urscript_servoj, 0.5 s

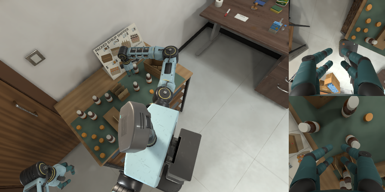R joints 104 87 -108 100 -90 86 58, 413 -475 165, -1 -1 -100, -70 71 0, 18, tips 19 -17 131, 19 17 131, -19 17 131, -19 -17 131. L joints -13 126 28 118 -54 83 -51, 386 274 329, 0 0 -100, 0 -100 0, 20, tips 19 18 131, 19 -18 131, -19 -18 131, -19 18 131. Torso joints 779. Base. Camera -62 119 1148, 27 -39 -88, -92 -36 -12
servoj([1.8110, 1.5233, -1.8827, 1.7376, -1.5779, 1.5077, 1.0071]) # right
rq_move(215) # right
set_thumb([0.019, -0.017, 0.131]) # right
set_index([0.019, 0.017, 0.131]) # right
set_middle([-0.019, 0.017, 0.131]) # right
set_ring([-0.019, -0.017, 0.131]) # right
servoj([-0.2289, 2.2062, 0.4907, 2.0610, -0.9354, 1.4473, -0.8876]) # left
rq_move(210) # left
set_thumb([0.019, 0.018, 0.131]) # left
set_index([0.019, -0.018, 0.131]) # left
set_middle([-0.019, -0.018, 0.131]) # left
set_ring([-0.019, 0.018, 0.131]) # left
set_torso([0.779])
set_base([0.000, 0.000, 0.0000])

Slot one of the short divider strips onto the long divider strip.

servoj([1.7935, 1.1251, -1.9697, 1.5690, -1.4764, 1.3783, 0.8679]) # right
set_index([0.019, 0.017, 0.130]) # right
set_middle([-0.019, 0.018, 0.130]) # right
servoj([-0.2259, 2.2037, 0.4898, 2.0642, -0.9354, 1.4478, -0.8860]) # left
set_index([0.019, -0.019, 0.131]) # left
set_middle([-0.019, -0.019, 0.131]) # left
set_ring([-0.019, 0.019, 0.131]) # left
